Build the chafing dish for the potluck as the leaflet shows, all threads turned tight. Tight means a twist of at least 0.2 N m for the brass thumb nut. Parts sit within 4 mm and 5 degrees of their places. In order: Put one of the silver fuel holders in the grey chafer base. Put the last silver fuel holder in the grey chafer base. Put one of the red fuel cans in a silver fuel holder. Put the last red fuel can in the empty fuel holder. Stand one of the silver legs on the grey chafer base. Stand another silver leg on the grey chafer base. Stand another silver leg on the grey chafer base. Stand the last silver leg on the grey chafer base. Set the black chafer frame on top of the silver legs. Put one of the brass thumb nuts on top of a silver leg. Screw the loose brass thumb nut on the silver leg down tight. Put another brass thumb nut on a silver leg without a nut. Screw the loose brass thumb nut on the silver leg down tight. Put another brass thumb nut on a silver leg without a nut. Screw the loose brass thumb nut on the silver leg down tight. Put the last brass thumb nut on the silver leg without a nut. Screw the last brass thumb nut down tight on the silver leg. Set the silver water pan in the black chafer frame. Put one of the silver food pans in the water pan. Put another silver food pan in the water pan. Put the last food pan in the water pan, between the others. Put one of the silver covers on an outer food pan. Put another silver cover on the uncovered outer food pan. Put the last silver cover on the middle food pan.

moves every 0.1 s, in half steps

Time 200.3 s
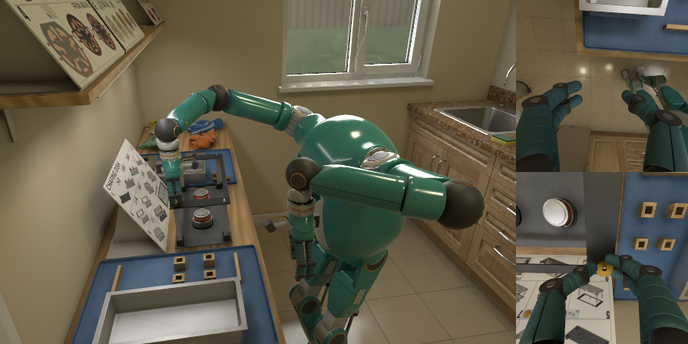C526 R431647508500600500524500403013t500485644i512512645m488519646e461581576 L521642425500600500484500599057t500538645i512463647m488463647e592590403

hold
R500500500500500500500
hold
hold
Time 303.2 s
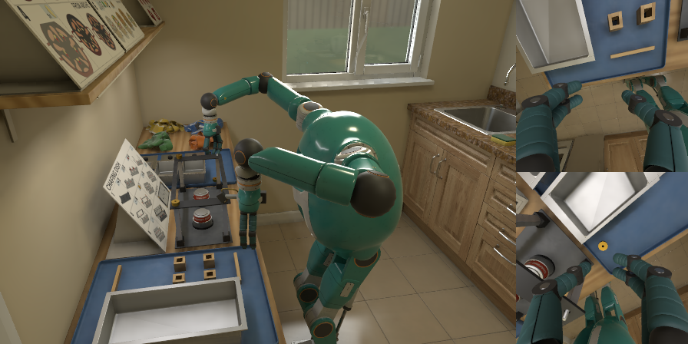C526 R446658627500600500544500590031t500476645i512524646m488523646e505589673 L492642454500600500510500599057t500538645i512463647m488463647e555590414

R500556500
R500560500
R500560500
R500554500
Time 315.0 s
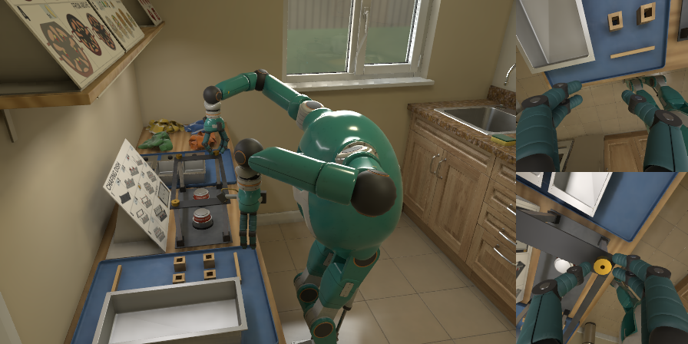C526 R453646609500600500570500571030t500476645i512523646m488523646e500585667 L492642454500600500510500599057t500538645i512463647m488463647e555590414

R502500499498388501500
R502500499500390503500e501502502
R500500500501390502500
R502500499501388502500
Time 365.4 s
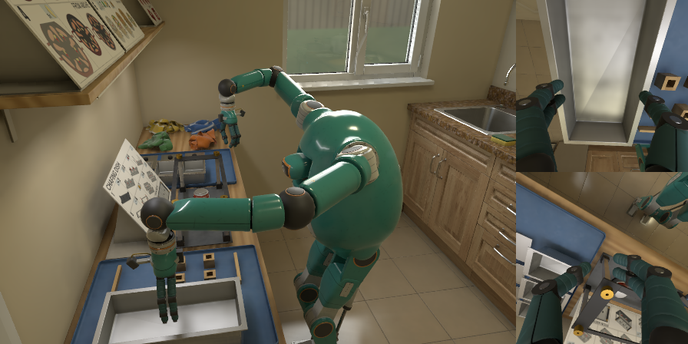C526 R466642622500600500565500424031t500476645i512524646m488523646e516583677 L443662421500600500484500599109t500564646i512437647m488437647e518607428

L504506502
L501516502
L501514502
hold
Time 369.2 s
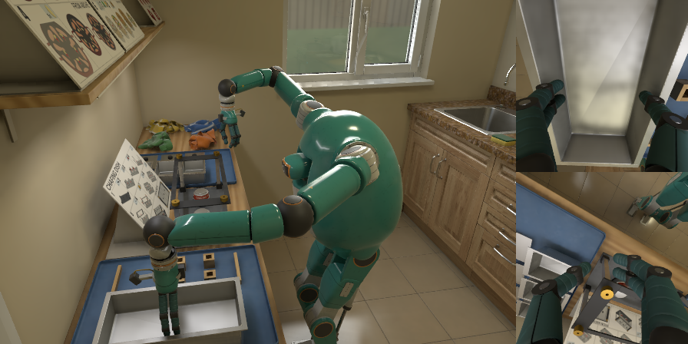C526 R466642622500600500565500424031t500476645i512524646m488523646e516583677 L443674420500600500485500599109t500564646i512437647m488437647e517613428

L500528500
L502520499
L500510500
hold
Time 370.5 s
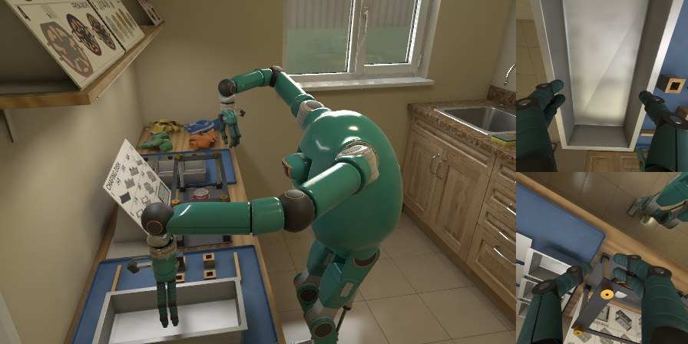C526 R466642622500600500565500424031t500476645i512524646m488523646e516583677 L443664420500600500485500599109t500564646i512437647m488437647e518608428

L504484502
L504504502
L501516502
L501516502
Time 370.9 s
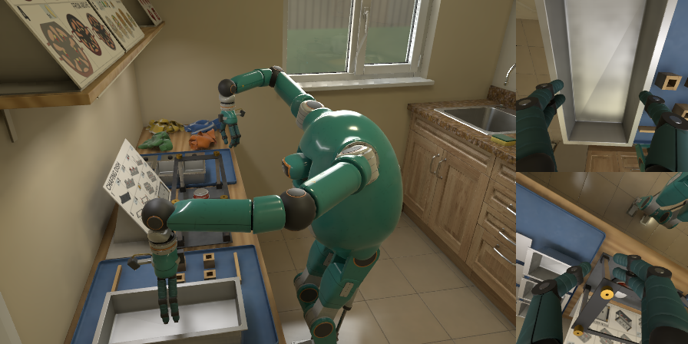C526 R466642622500600500565500424031t500476645i512524646m488523646e516583677 L444663421500600500484500599109t500564646i512437647m488437647e518608428

hold
hold
L499514498
L497530497
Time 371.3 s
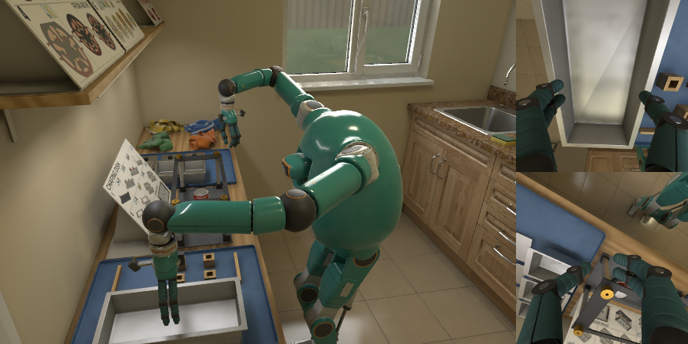C526 R466642622500600500565500424031t500476645i512524646m488523646e516583677 L444665421500600500484500599109t500564646i512437647m488437647e518608428

L497542497
L496546498
L499544498
L500538500
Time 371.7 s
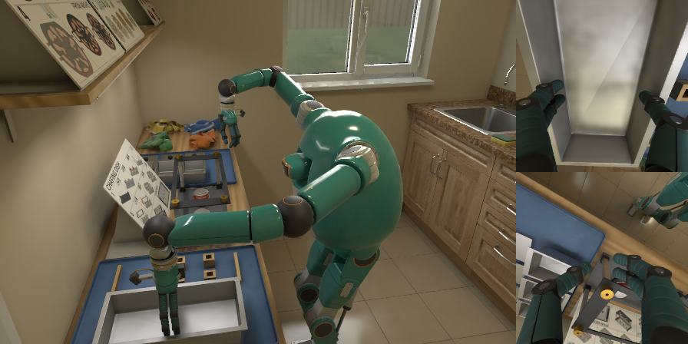C526 R466642622500600500565500424031t500476645i512524646m488523646e516583677 L443674420500600500485500599109t500564646i512437647m488437647e517613428

L500528500
L500522500
hold
hold
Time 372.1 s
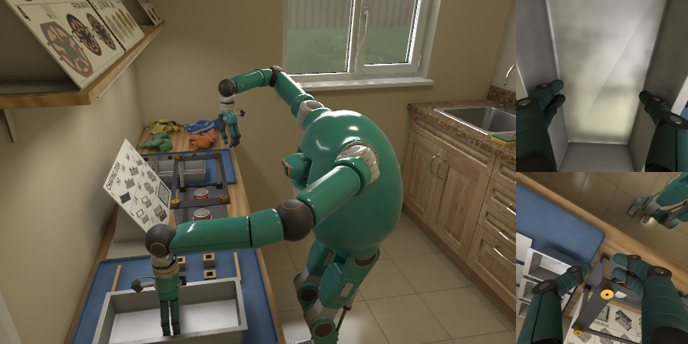C526 R466642622500600500565500424031t500476645i512524646m488523646e516583677 L443679420500600500484500599109t500564646i512437647m488437647e517615429

L500500500
L500500500
L500498500
L500486500
L500472500
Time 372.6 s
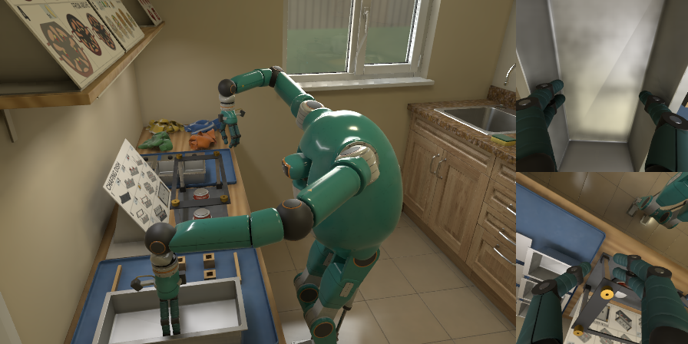C526 R466642622500600500565500424031t500476645i512524646m488523646e516583677 L443677420500600500485500599109t500564646i512437647m488437647e517615428

L500456500
L500444500
L500438500
L498442501
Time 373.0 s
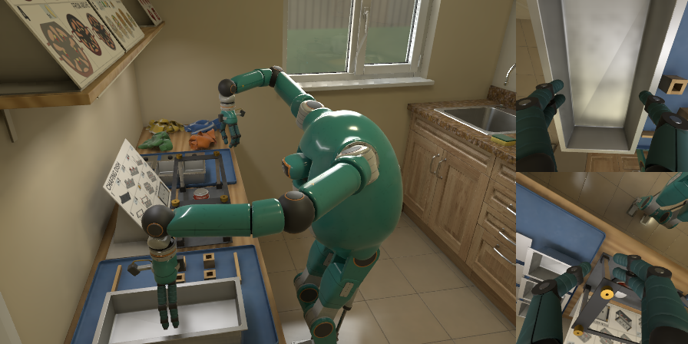C526 R466642622500600500565500424031t500476645i512524646m488523646e516583677 L443665420500600500485500599109t500564646i512437647m488437647e518609428

L501462502
L504486502
L503506500
L501516502
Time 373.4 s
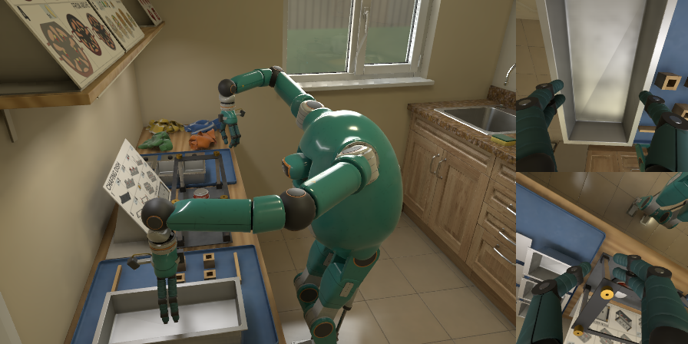C526 R466642622500600500565500424031t500476645i512524646m488523646e516583677 L444663421500600500484500599109t500564646i512437647m488437647e518607428

L501512502
L501504502
hold
hold
L499516498
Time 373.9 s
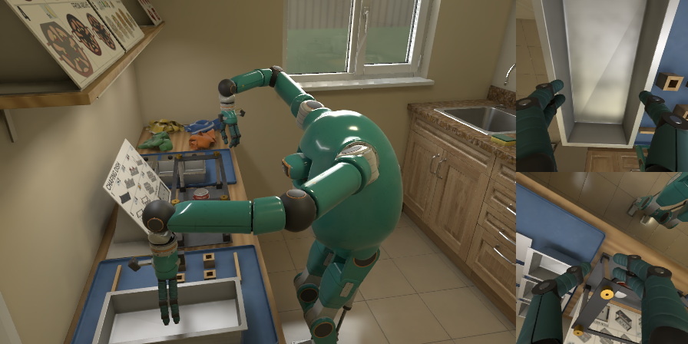C526 R466642622500600500565500424031t500476645i512524646m488523646e516583677 L444664421500600500484500599109t500564646i512437647m488437647e518608428

L496530498
L496542498
L497546497
L499544498e500512500
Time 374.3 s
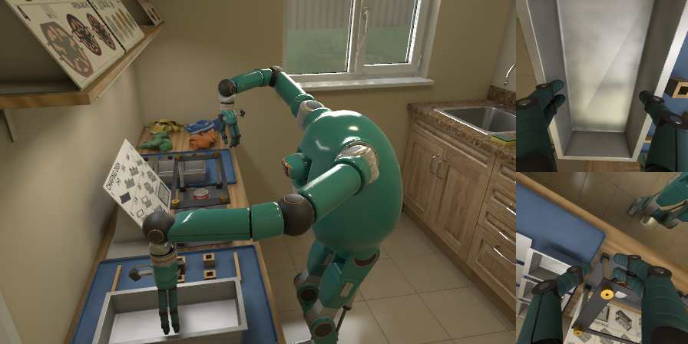C526 R466642622500600500565500424031t500476645i512524646m488523646e516583677 L443672420500600500485500599109t500564646i512437647m488437647e518612428

L500538500e500510500
L500528500
L500518500
L500512500
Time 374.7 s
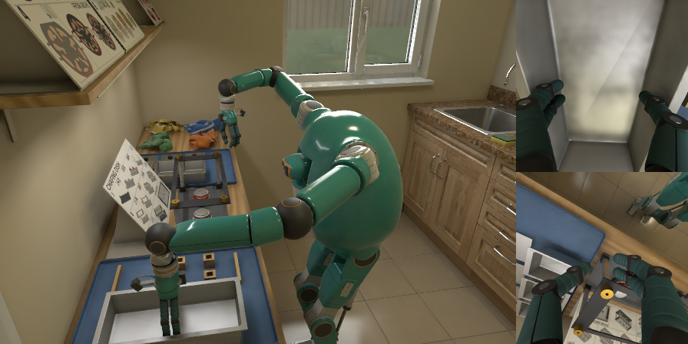C526 R466642622500600500565500424031t500476645i512524646m488523646e516584677 L443678420500600500485500599109t500564646i512437647m488437647e517614428

hold
hold
hold
L500486500
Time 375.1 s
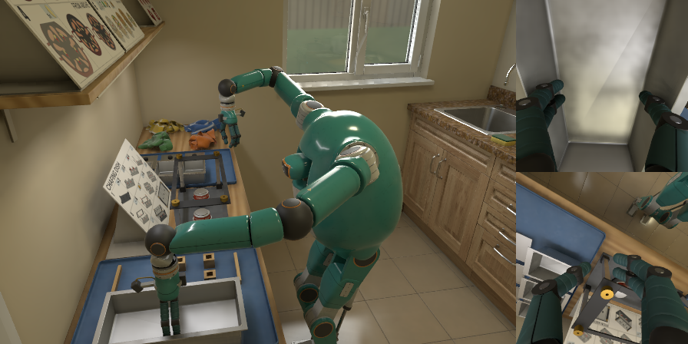C526 R466642622500600500565500424031t500476645i512524646m488523646e516584677 L443679420500600500484500599109t500564646i512437647m488437647e517614428

L500470500
L500454500
L500444500
L498438501
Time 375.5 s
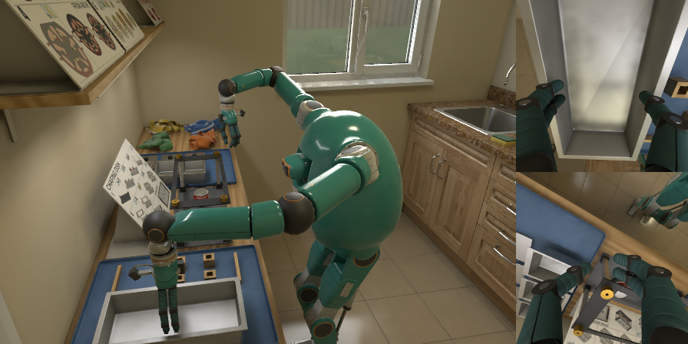C526 R466642622500600500565500424031t500476645i512524646m488523646e516584677 L443668420500600500484500599109t500564646i512437647m488437647e518610428

L501444502
L503462500
L501484502
L503504503
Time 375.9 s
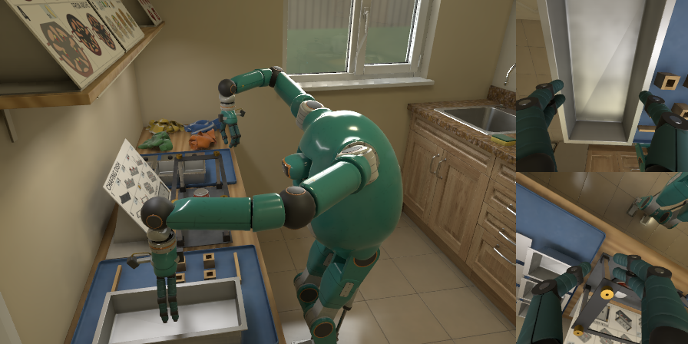C526 R466642622500600500565500424031t500476645i512524646m488523646e516584677 L443662421500600500484500599109t500564646i512437647m488437647e518606428

L501516502
L503514500
hold
L500500500
hold
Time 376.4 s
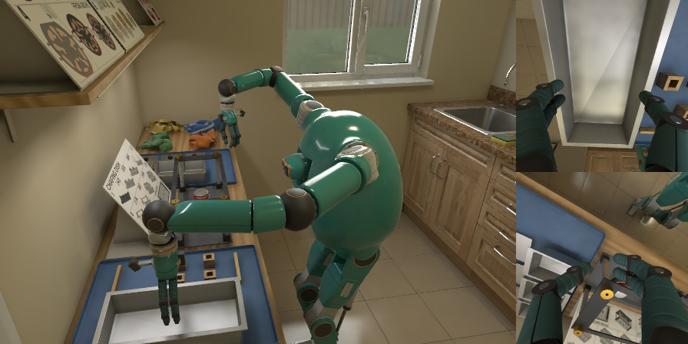C526 R466642622500600500565500424031t500476645i512524646m488523646e516584677 L444664421500600500484500599109t500564646i512437647m488437647e518607427

L497502500
L499514498
L497528497
L496542498
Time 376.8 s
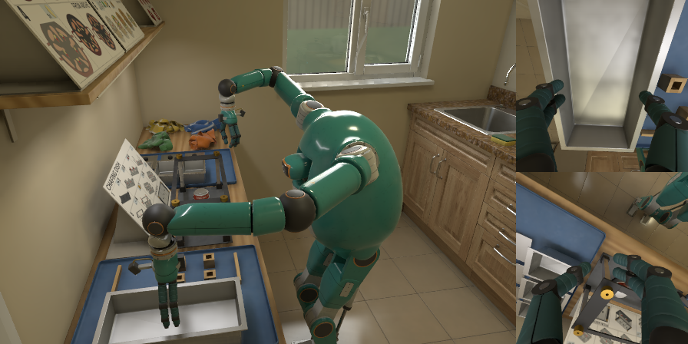C526 R466642622500600500565500424031t500476645i512524646m488523646e516584677 L443667421500600500485500599109t500564646i512437647m488437647e518609428

L497548500
L500544500
L502536499
L500528500
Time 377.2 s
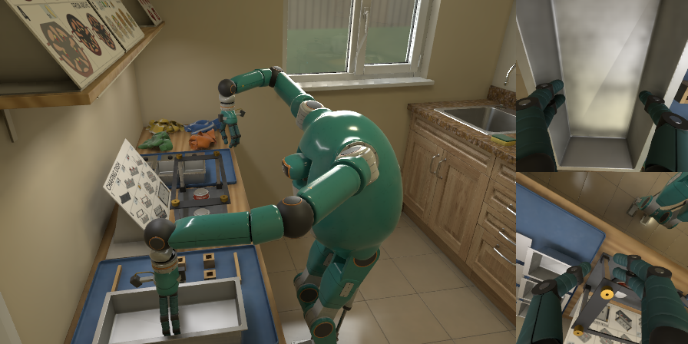C526 R466642622500600500565500424031t500476645i512524646m488523646e516584677 L443676420500600500485500599109t500564646i512437647m488437647e517613428

L500520500
L500512500
hold
hold
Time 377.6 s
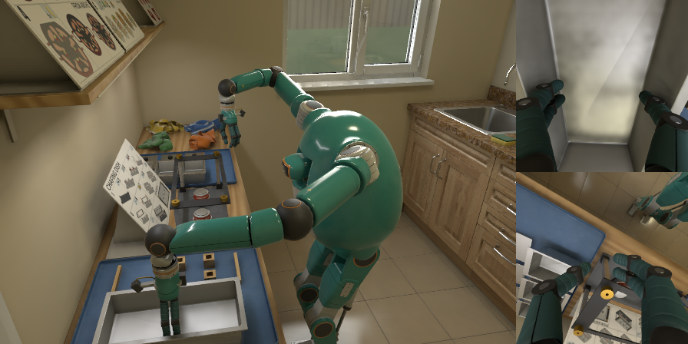C526 R466642622500600500565500424031t500476645i512524646m488523646e516584677 L443679421500600500485500599109t500564646i512437647m488437647e517614428

hold
L500486500
L500470500
L499454498
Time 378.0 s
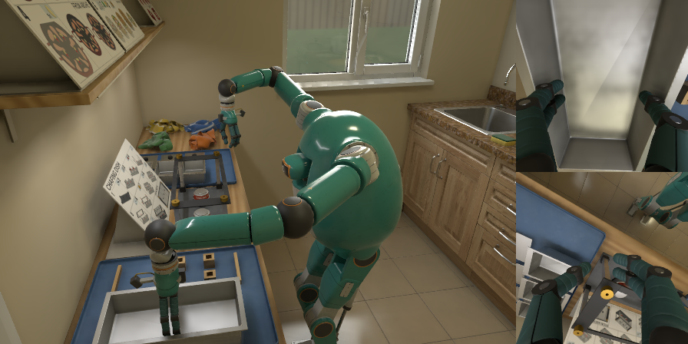C526 R466642622500600500565500424031t500476645i512524646m488523646e516584677 L443675420500600500484500599109t500564646i512437647m488437647e517613428

L500444500
L498440501
L501444502
L503462500
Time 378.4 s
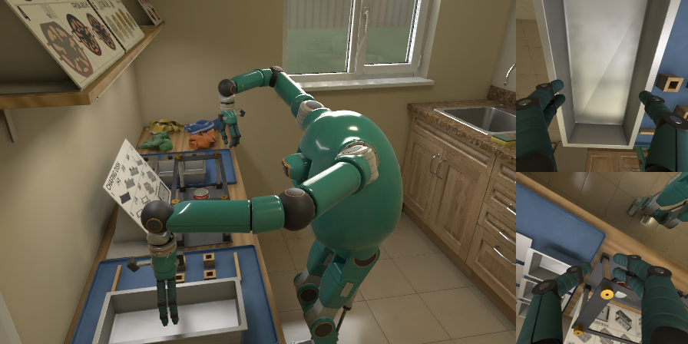C526 R466642622500600500565500424031t500476645i512524646m488523646e516584677 L443663420500600500484500599109t500564646i512437647m488437647e518607428

L501482502
L503504503
L501516502
L503514500
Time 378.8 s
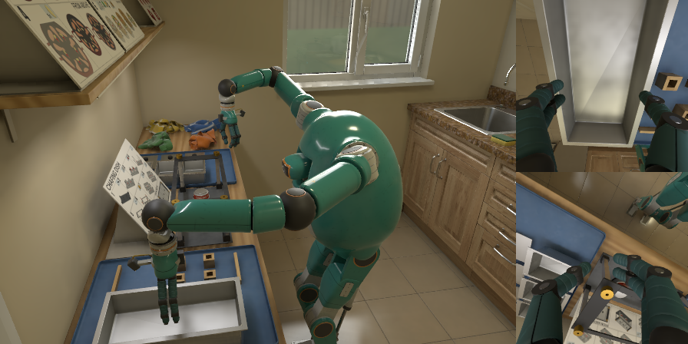C526 R466642622500600500565500424031t500476645i512524646m488523646e516584677 L444664421500600500484500599109t500564646i512437647m488437647e518607428

L500506500
L500500500
hold
L500502500
L499514498
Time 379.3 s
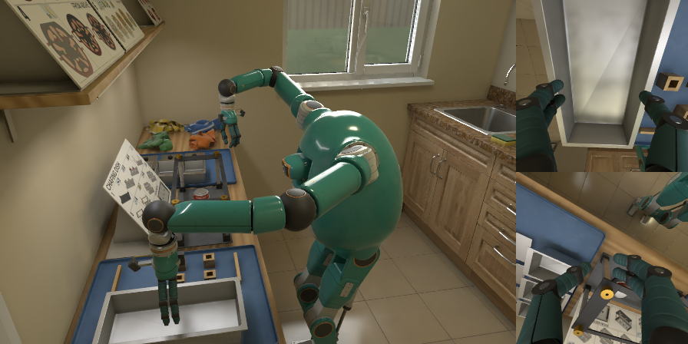C526 R466642622500600500565500424031t500476645i512524646m488523646e516584677 L444664421500600500484500599109t500564646i512437647m488437647e518607428

L496528498
L496542498
L499548498
L499544498
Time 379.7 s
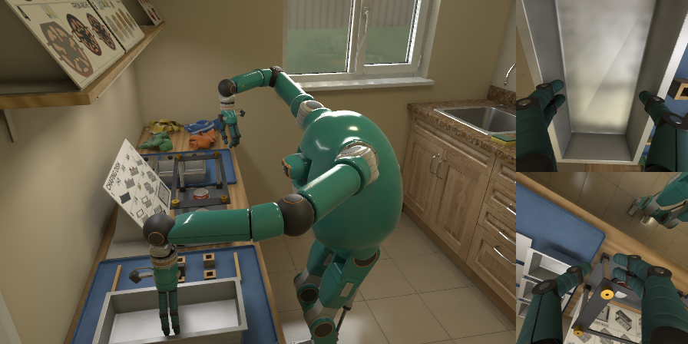C526 R466642622500600500565500424031t500476645i512524646m488523646e516584677 L443673420500600500485500599109t500564646i512437647m488437647e518611428

L500536500
L500528500
L500522500
hold
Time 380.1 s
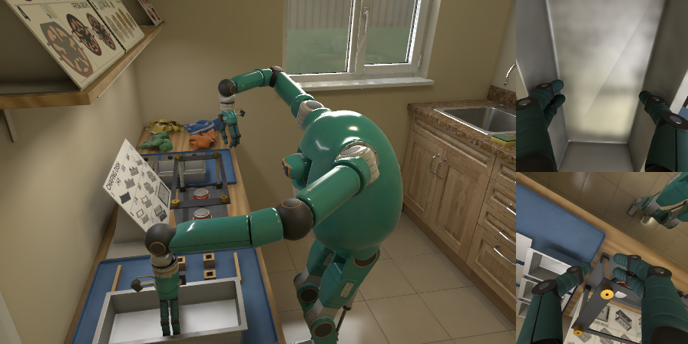C526 R466642622500600500565500424031t500476645i512524646m488523646e516584677 L443679421500600500484500599109t500564646i512437647m488437647e517614428

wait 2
L500500500t500503501i500497501m500498501
Lt500507499i500489497m500490498
Lt500511497i500483495m500484496
Lt500513495i500483493m500484494
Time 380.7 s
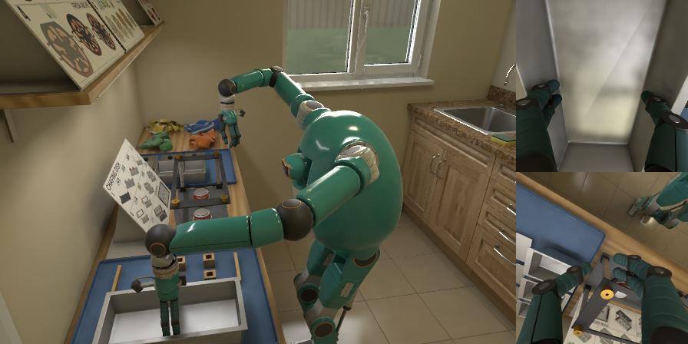C526 R466642622500600500565500424031t500476645i512524646m488523646e516584677 L443679420500600500484500599119t500567646i512431646m488431646e517615428

Lt500516494i500481492m500481492
Lt500519491i500479490m500479490
Lt500524489
Lt500526487i500479490m500479490
Lt500526487
L502500499500500500500
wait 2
L500482500
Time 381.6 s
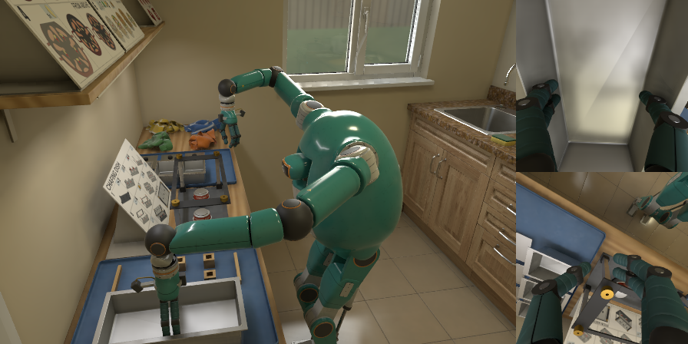C526 R466642622500600500565500424031t500476645i512524646m488523646e516584677 L443679420500600500484500599117t500564646i512430646m488430646e517615428

L501462502
L498436507501498502500
L498420517501494502500
L498418538501488502500
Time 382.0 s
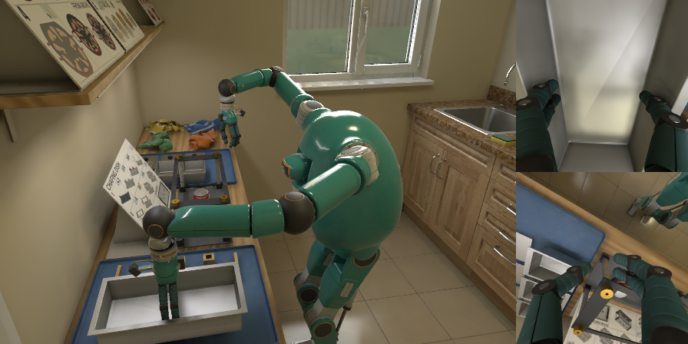C526 R466642622500600500565500424031t500476645i512524646m488523646e516584677 L443666423499600500481500598117t500564646i512430647m488430647e518609428

L499424555500482500500
L498434567500480500500
L497438569500478500500
L499438571500478500500
